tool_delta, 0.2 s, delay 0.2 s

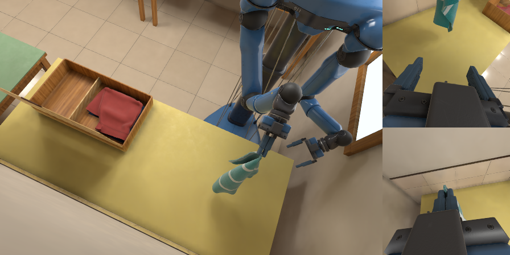R 320 783 243, -36 47 -80, -91 0 41, 6. L 605 1089 325, -79 57 -23, -28 0 96, 94. Base. Camera 1403, 8 92 39, 100 -9 0

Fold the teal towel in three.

R500500500500500500501 L500500500 B500500500
